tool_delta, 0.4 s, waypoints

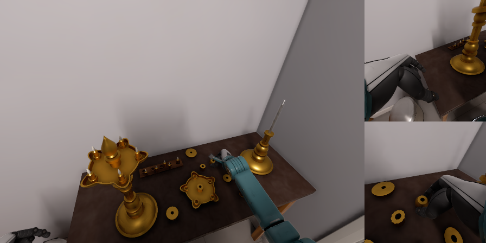R 159 633 482, -42 87 27, 53 0 85, 18, tips 15 23 124, 16 68 125, 6 44 69. L -382 526 106, 47 87 14, 28 0 -96, 48, tips 15 -4 125, 15 -90 126, 6 -44 74. Base. Head -18 38. Camera 651, 0 62 79, 100 0 0

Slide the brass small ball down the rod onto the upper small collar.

R503500495500500500485t501512497i501487497m500500495 L500500500500500500501t500500500i500500500m500500500 B500500500
